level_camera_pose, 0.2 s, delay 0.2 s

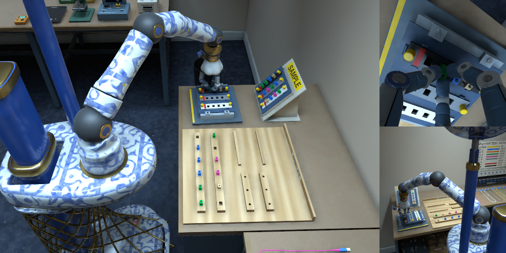R 87 890 1128, 1 100 4, 100 -1 5, 8, tips 0 -9 146, 12 7 147, -11 7 147. Base. Camera 962, -1 71 70, 100 1 0
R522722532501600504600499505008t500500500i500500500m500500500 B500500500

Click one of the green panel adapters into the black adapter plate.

R522725532501600505600499505000t500508496i485493492m515493492
